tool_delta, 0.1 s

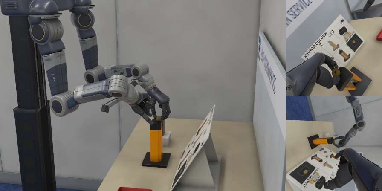R 20 559 1557, 65 76 3, -5 0 100, 59, tips 15 -4 124, 16 97 126, 6 43 74, -10 40 66, -21 39 59. L 67 645 1812, -1 100 -1, -85 0 52, 22, tips 15 -27 124, 25 -63 126, 6 -64 125, -10 -42 56, -22 -41 51. Base. Camera 871, 0 29 96, 100 1 0

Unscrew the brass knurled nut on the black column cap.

R500500500500500500499t500500501i500500500m500500500r500500500l500500500 L501502502500499450485t504483496i498511497m499508496r500500500l501501501 B500500500
